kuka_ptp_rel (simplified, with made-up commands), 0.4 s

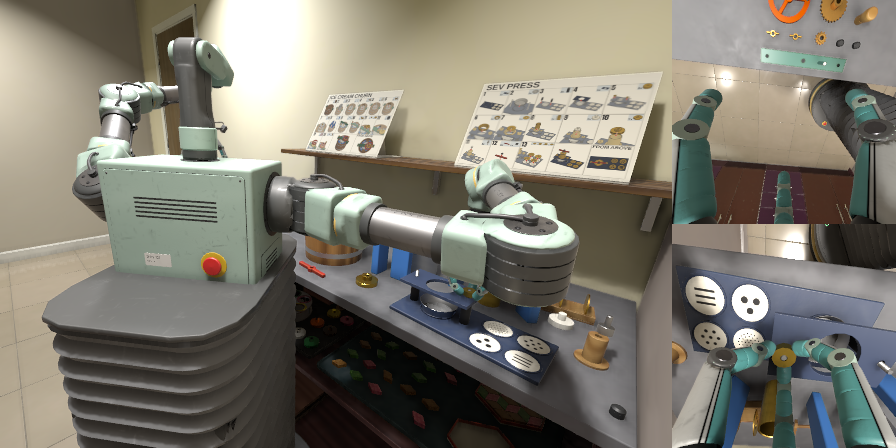R joints 90 131 -77 127 -126 125 104, 98 -559 894, 0 0 -100, 87 49 0, 22, tips 0 -19 146, 17 9 146, -17 10 147. L joints 128 32 -116 62 -105 127 -109, 559 291 1096, 0 0 -100, 0 -100 0, 142, tips 0 82 147, 71 -41 147, -71 -41 147. Torso joints 247. Base. Camera -539 -323 1213, 95 10 -28, 11 -99 4

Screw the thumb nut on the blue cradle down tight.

R: PTP_REL {A1 7.41, A2 -0.96, A3 -2.04, A4 0.09, A5 -8.19, A6 10.14, A7 34.45}
R: GRIP(7.3)
R: SET_thumb({thumb_x 0.0, thumb_y -0.9, thumb_z 1.5})
R: SET_index({index_x 2.1, index_y 1.4, index_z 1.9})
R: SET_middle({middle_x -1.5, middle_y 0.1, middle_z 1.8})
L: PTP_REL {A1 -0.12, A2 0.15, A3 0.13, A4 0.30, A5 -0.01, A6 -0.21, A7 0.31}
SET_torso({t1 1.5})
